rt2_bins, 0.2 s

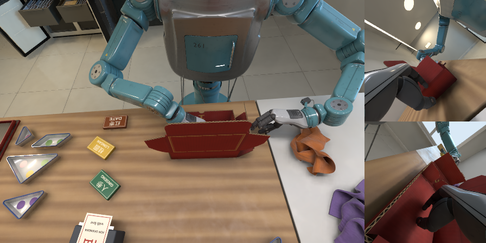R 497 -39 17, 18 0 -98, -4 100 -1, 11, tips 15 28 124, 15 65 124, 7 44 66. L 469 175 61, 16 -62 -77, -8 77 -64, 17, tips 16 -24 125, 16 -68 125, 7 -43 74. Base. Camera 808 -10 633, -52 -11 -84, -10 99 -7

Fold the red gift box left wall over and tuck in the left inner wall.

0 128 128 128 128 128 128 226 128 126 128 128 129 128 128 128 130 130 113 141 111 126 128 210 128 128 128 128 128 128 128 128 128 128 128 128
